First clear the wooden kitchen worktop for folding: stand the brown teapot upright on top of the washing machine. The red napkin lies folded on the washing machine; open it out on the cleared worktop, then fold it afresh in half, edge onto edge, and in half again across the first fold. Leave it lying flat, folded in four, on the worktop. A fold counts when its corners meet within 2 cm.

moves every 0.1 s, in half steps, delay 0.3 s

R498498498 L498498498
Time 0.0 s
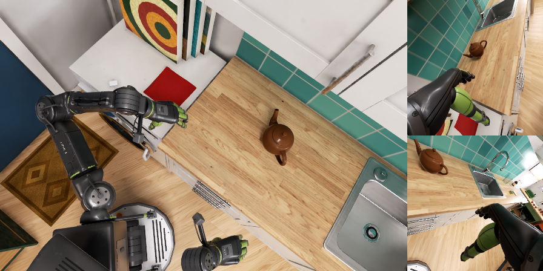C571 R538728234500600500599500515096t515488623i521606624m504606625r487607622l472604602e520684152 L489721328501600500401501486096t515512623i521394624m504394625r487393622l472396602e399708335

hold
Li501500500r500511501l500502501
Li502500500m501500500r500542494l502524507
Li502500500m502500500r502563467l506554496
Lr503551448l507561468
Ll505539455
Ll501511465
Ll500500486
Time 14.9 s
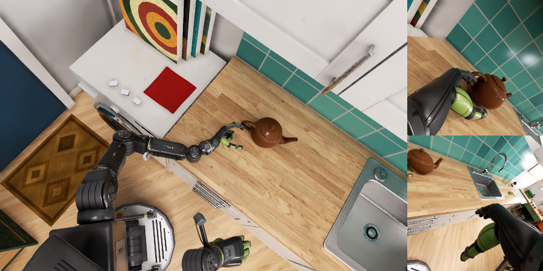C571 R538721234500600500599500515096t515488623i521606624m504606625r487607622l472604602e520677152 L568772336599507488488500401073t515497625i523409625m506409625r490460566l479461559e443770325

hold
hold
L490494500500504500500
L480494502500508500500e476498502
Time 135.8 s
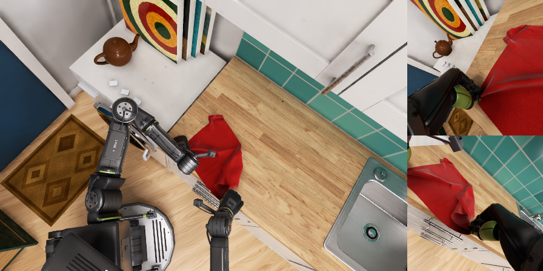C571 R547770270502600503560496580000t513545625i524549625m503545625r490543556l478542551e528724172 L504787326500600502528502404000t514462625i523451625m507452625r491460561l479460555e451728343

Lm497509495r499499498l500499498
hold
Ll500499499
Lr500499499
R498496500 L498502500l500499499
R500490500502500502500 L500494502502502502500r500498499
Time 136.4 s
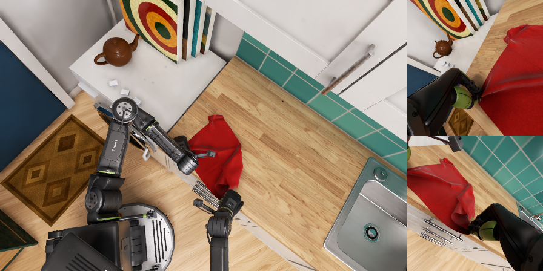C571 R547770270502600503560496580000t513545625i524549625m503545625r490543556l478542551e528724172 L504787326500600502528502404000t514463625i525453625m507451626r490459557l479459552e451728343

R502480504504502504500 L504482508502506500500
R506470506504504504500 L508462512502510500500
R508460508506506506500 L512446514504512500500
R508454510508506508500 L516438518506516500500e492480496
R508450512510506510500 L520434524506518500500e488474496
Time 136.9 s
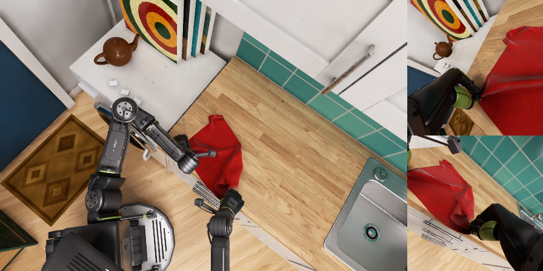C571 R548769271501600504560496580000t513545625i524549625m503545625r490543556l478542551e528724172 L505786327499600502526502403000t514463625i525453625m507451626r490458556l478458551e450728343

R502446516512508514500 L524428530510522500500e486480498
R496440520516508518500 L528424536514526498500e486486498
R492438520520508522500 L532420542518528496500e486488498
R492434520522510524500e492480506 L532418546520530496500e486490498
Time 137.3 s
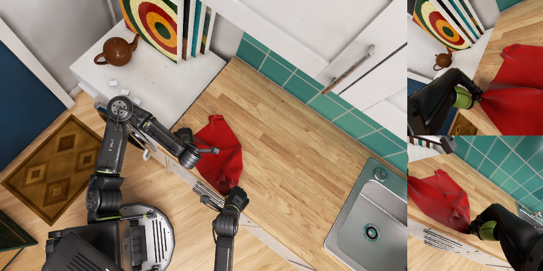C571 R550759274495599510564496577000t513545625i524549625m503545625r490543556l478542551e527722174 L509773332500600506515506401000t514463625i525453625m507451626r490457556l478458551e448724343

R492434520524510524500e488464504 L534416546520530498500
R490434520524510522500e486462502 L534416546520530496500
R490436520522510522500e486468508 L532418546520530496500e490506502
R490434520522510524500e488476512 L532418546520530496500e492510504
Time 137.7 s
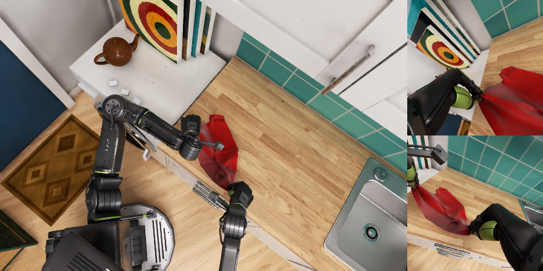C571 R548746279480595524570496572000t513545624i524550626m503545625r490543556l478542551e526719176 L516756342504598518494518402000t514463625i525453625m507451626r490457556l478458551e445721342

R488436522522510524500e488478512 L532420546520530496500e492504502
R482440526524510524500e488482512 L532422546520530496500
R466444532522508522500 L528428544518528494500
R450450538522508522500 L524434542516526492500
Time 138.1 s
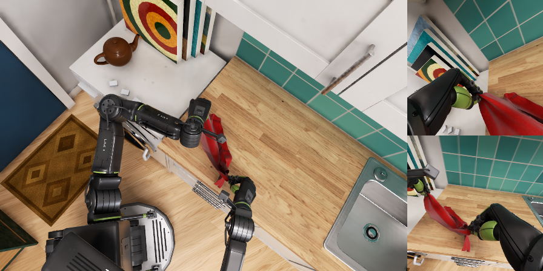C571 R546731285466585541575498566000t513545624i524550625m503545625r490543556l478542551e523712177 L524738353512595530473532409000t514463625i525453625m507451626r490457556l478458551e443720343

R436454546522508522500 L520440542514524490500
R428460553520508522500 L518444542514524488500
R424462555520508522500 L518444542514524488500
R422462553522508522500 L518446542512524490500
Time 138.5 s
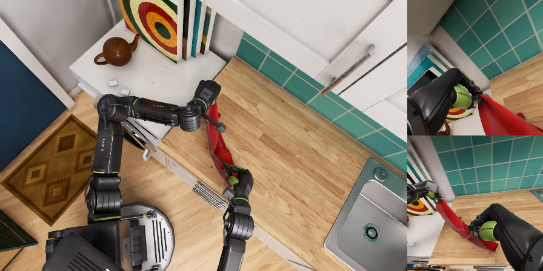C571 R539719293456569557580501560000t513545624i524549625m503545625r490543556l478542551e521708179 L532722363523589539456545422000t514463625i525453625m507451626r490457556l478458551e441720343

R424460553522510522500 L520446540512522490500
R426460551520510522500 L520446540512522488500
R426462549520508522500 L518446538512522488500
R434466545518506520500 L514454534512518490500
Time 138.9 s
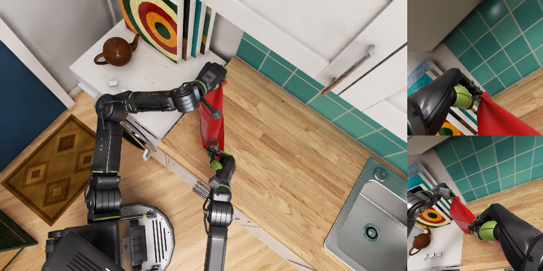C571 R522710306449551569583506556000t513545624i524549625m503545625r490543556l478542551e517704185 L537709374536583542447555436000t514463625i525454624m507451626r490457556l478458551e440722343

R452476532512504514500 L510466524508514492500
R472484518508504508500 L508478514506510496500
R488490504 L504486504504504498500
hold
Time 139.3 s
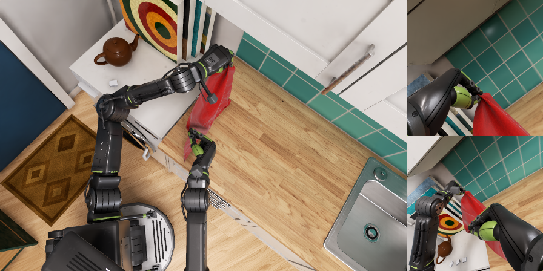C571 R507701318447532579585512552000t513545624i524549625m503545625r490543556l478542551e509698192 L542698383549576542442565450000t513463625i525454624m507451626r490457556l478458551e441720343

hold
L496498496
hold
hold
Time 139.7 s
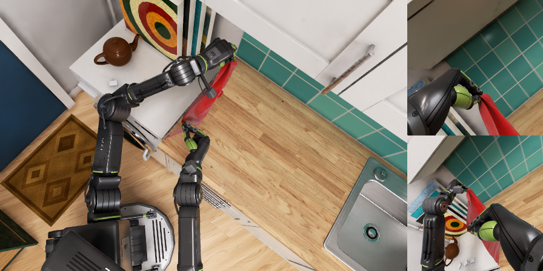C571 R503699321448528581585513551000t513545624i524549625m503545625r490543556l478542551e506696194 L543695385552574542441567454000t513463625i525454624m507451626r490457556l478458551e442720342

hold
hold
hold
hold
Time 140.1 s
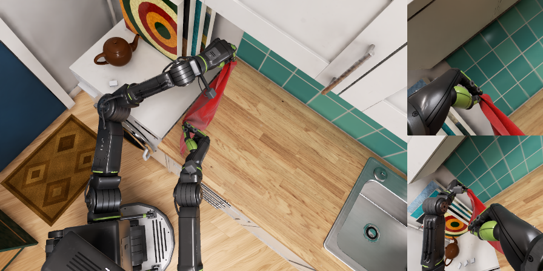C571 R503699321448528580585513551000t513545624i524549625m503545625r490543556l478542551e506696194 L543696385552574542442567454000t513463625i525454624m507451626r490457556l478458551e442720342

hold
hold
hold
hold
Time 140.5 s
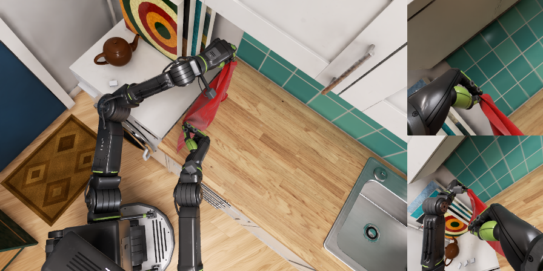C571 R503699321448528580585513551000t513545624i524549625m503545625r490543556l478542551e506696194 L543696385552574542442567454000t513463625i525454624m507451626r490457556l478458551e442720342

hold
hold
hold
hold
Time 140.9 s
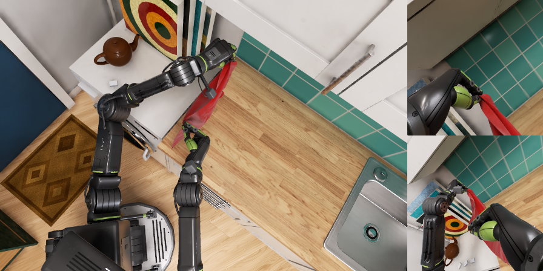C571 R503699321448528580585513551000t513545624i524549625m503545625r490543556l478542551e506696194 L543696385552574542442567454000t513463625i525454624m507451626r490457556l478458551e442720342

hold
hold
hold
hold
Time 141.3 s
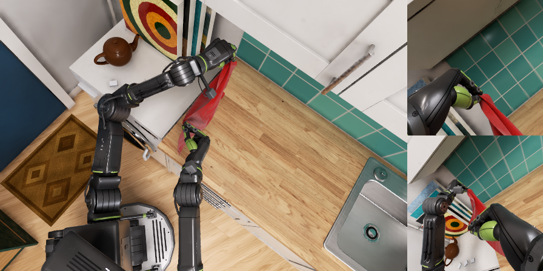C571 R503699321448528580585513551000t513545624i524549625m503545625r490543556l478542551e506696194 L543696385552574542442567454000t513463625i525454624m507451626r490457556l478458551e442720342

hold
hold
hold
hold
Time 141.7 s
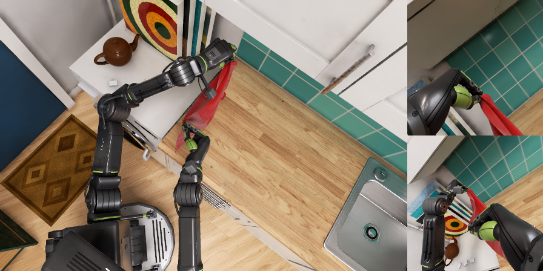C571 R503699321448528580585513551000t513545624i524549625m503545625r490543556l478542551e506696194 L543696385552574542442567454000t513463625i525454624m507451626r490457556l478458551e442720342

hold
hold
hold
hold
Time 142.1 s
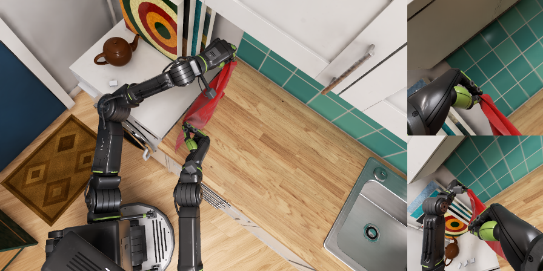C571 R503699321448528580585513551000t513545624i524549625m503545625r490543556l478542551e506696194 L543696385552574542442567454000t513463625i525454624m507451626r490457556l478458551e442720342

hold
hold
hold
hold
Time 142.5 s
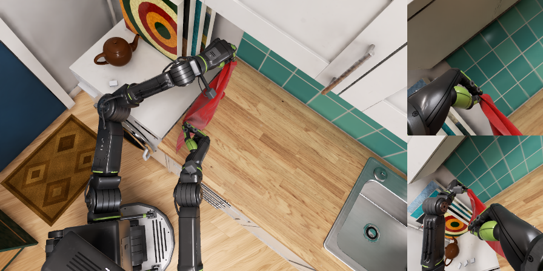C571 R503699321448528580585513551000t513545624i524549625m503545625r490543556l478542551e506696194 L543696385552574542442567454000t513463625i525454624m507451626r490457556l478458551e442720342

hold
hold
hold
R498500496 L500498496
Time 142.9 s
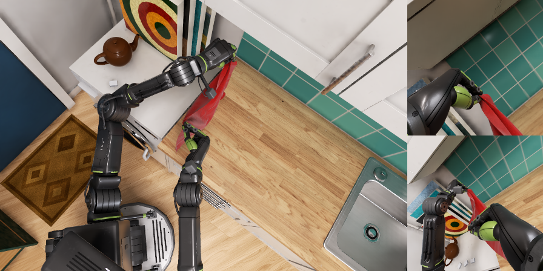C571 R503699321448528580585513551000t513545624i524549625m503545625r490543556l478542551e506696194 L543696385552574542442567454000t513463625i525454624m507451626r490457556l478458551e442720342

R502506496 L504504496
R508514496498500498500 L510514496
R514526496494502498500 L518530496500502500500
R522536494492502496500 L526542494
R526542490492502494500 L532548486500502500500
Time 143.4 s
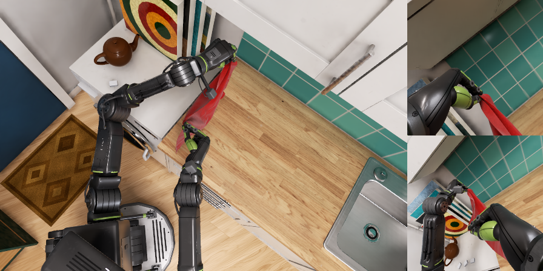C571 R503700321448528580585513551000t513545624i524549625m503545625r490543556l478542551e506696194 L544696385552574542442567454000t513463625i525454624m507451626r490457556l478458551e442720342

R532546482490504494500e508504494 L538552478500504500500
R536548472486504492500 L542554470500506500500
R536550464484504492500e520512484 L546554462500506498500
R538552462484504492500e526522482 L548552458502506498500
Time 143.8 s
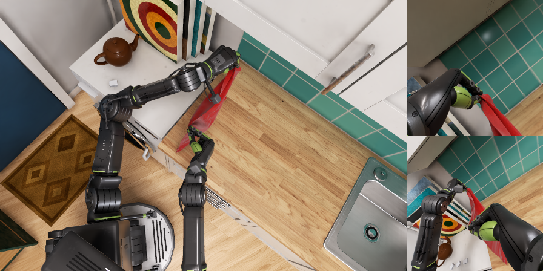C571 R509708320449534579586513549000t513545624i524549625m503545625r490543556l478542551e509699193 L550705383553575541441567455000t513463625i525454624m507451626r490457556l478458551e443722343

R540552462484504490500e528530482 L548554456502506500500
R540552462484504490500e526530484 L548556458500504500500
R538550462484504492500e524530484 L548554458500504500500
R538552462484504492500e524532484 L546552456500506500500
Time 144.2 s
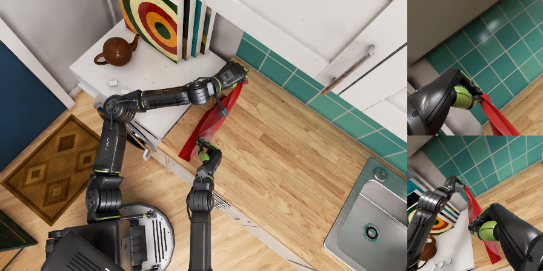C571 R517720314454545577588514545000t513545624i524550626m503545625r490543556l478542551e513701189 L560718376555574539439567457000t513463625i525454624m507451626r490457556l478458551e446724343

R538552462484502490500e520528486 L546552456500506500500
R538552462484502490500e520530486 L548554458500506500500
R538552462484504490500e518530488 L548554458500506498500
R540552462484506492500e514524488 L548554458500506498500
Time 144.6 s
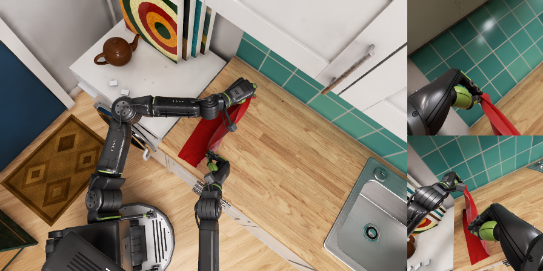C571 R527733306460557572591513540000t513546624i524550626m503545625r490543556l478542551e519707184 L571731367556574536437567460000t513463625i525454624m507451626r490457556l478458551e453724342

R538552462482508492500e514528490 L548554458500506500500
R540550460482514492500e512524492 L548552458500506500500
R542550460482520492500e510526494 L548552456500506500500
R540552458482524492500e512536498 L548550456500504502500
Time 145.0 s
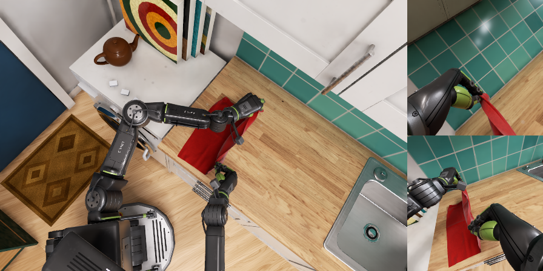C571 R537745297466568565592511536000t513546624i524550626m503545625r490543556l478542551e523713180 L583744357558574533436567462000t513463625i525454624m507451626r490457556l478458551e462726340

R540550458482528494500e510534502 L548550456500504502500
R544550456482530494500e508532508 L548550456500506500500
R544550458480530494500e504528512 L548552456500506500500
R542550458480532494500e502530516 L548552456500506502500
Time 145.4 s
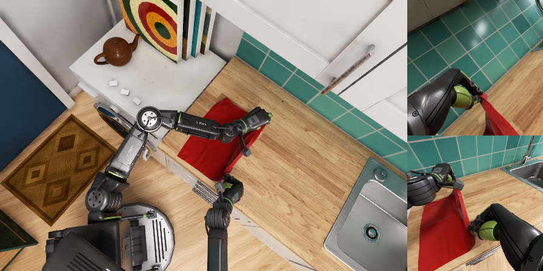C571 R547758289479578559597510522000t514546624i524550626m503545625r490543556l478542551e526720177 L594757348558575531434566465000t513463625i525454624m507451626r490457556l478458551e473729335

R542550460480532492500e500530518 L548550456
R542550460482530492500e500536518 L546550456500504500500
R540546462482528494500e498534520 L546546458500506500500
R536538464484524496500e498534518 L542538462
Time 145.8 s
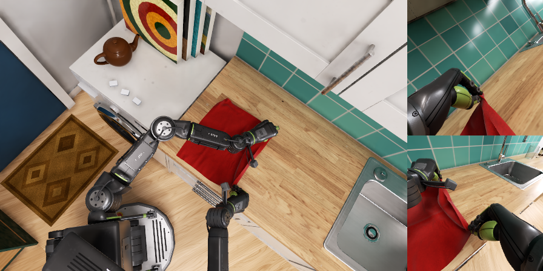C571 R558770279496587550600507497000t514546624i524550626m503545625r490543556l478542551e527726179 L605769339559576528431565467000t513463625i525454624m507451626r490457556l478458551e485734329

R532528468486522498500e498536520 L536528466500504500500
R526522472490518500500 L528522470
R522514478492514502500 L524514476500502500500
R516510482494512502500 L516510482
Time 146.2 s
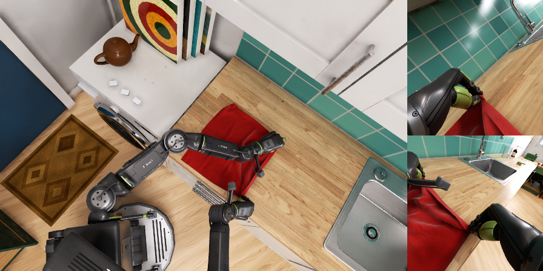C571 R567780271509592537597501475000t514546624i524551626m503545625r490543556l478542551e527733182 L616780330559576526430564469000t513463625i525454624m507451626r490457556l478458551e496741319

R508504488496508500500 L510502488
R502500494
L498498496
hold
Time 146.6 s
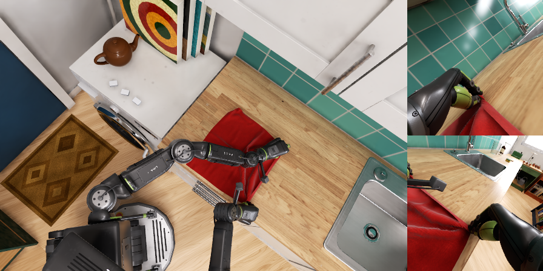C571 R573785265511595530593500464000t514546624i524551626m503545625r490543556l478542551e527737185 L622784324559577524429564471000t513463625i525454624m507451626r490457556l478458551e501745312

hold
Rt503516494m502494496 Lt504480493i496507497
R500498496t502507497i498495498m503501498r500499502l500500501 Lt503487495i498500499m499502497r500501502l500501501
Rt502491500i500511501m502513500r500499504l500499503 L498496498t502502499i501488502m500489500r500501504l501501503
Rt501478501i500516501m501519501r500497507l501498507 Lt502512500i502481501m500481500r500501506l501502507
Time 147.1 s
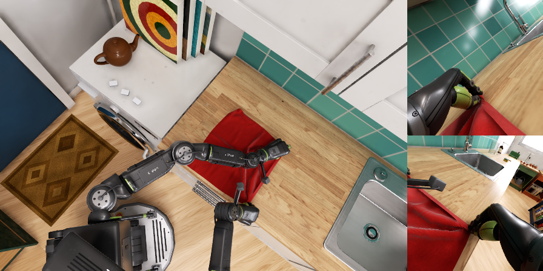C571 R574785265512595529593500463000t514546624i524551626m503545625r490543556l478542551e527737185 L623785324559577524429564470000t513463625i525454624m507451626r490457556l478458551e502745311

Rt500476501i500518500m501521502r500498507 Lt502515500i500478501m500480500r500501505l500501505
Ri499512498m501514500r500499505 Li500483499m500488500r500500502
Rt500494500i499505499r500500502l500500502 Lt500508500i499492499r500500502l500500502
Rt500499500r500500502 Lt500507500r500500502
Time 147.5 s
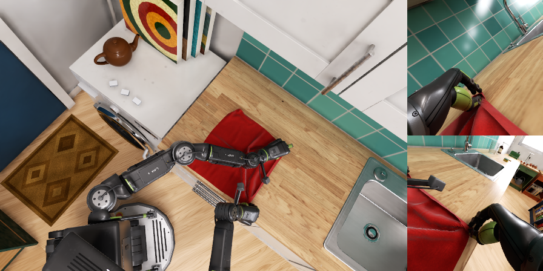C571 R574785265512595529593500463013t516534625i524562627m506560625r490540562l479540556e527737185 L623785324559577524429564470013t515468624i525442627m506438625r490459561l479460556e502745310

Lt500507501
Lt500508501r500500502l500500501
L498500496t500508502
R500498496 L500500496t500508502r500501501
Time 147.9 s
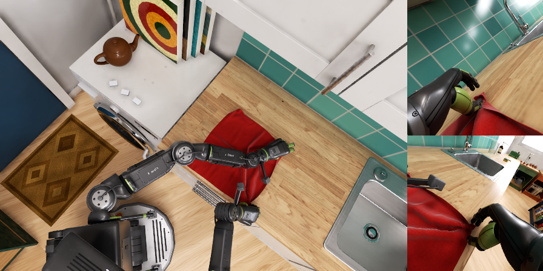C571 R574785265512595529593500463032t515524625i524570626m507570625r490540566l479539559e527737185 L623784324559577524429564470028t515473623i524430625m506430625r490459564l478460558e502745310

R502498496 L500500498t500508502r500501501
R504500494 L502502498t500508501
L502502498
R502500494 L502502498t500507501
R504498496 L502502500
